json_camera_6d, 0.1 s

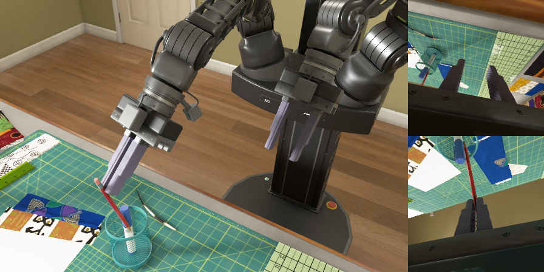R -154 81 633, -49 87 5, 73 44 -53, 5. L 152 25 734, -36 91 20, 81 42 -42, 42. Camera 683, 0 -78 -62
{"right": {"position": [-0.154, 0.081, 0.633], "rotation": [0.480, 0.228, 0.847, 0.726, 0.438, -0.529], "gripper": 0.005}, "left": {"position": [0.152, 0.025, 0.734], "rotation": [0.467, -0.010, 0.884, 0.806, 0.417, -0.421], "gripper": 0.042}}

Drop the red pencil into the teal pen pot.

{"right": {"position": [-0.147, 0.107, 0.660], "rotation": [0.483, 0.224, 0.846, 0.725, 0.439, -0.530], "gripper": 0.000}, "left": {"position": [0.152, 0.025, 0.734], "rotation": [0.468, -0.010, 0.884, 0.805, 0.416, -0.422], "gripper": 0.042}}
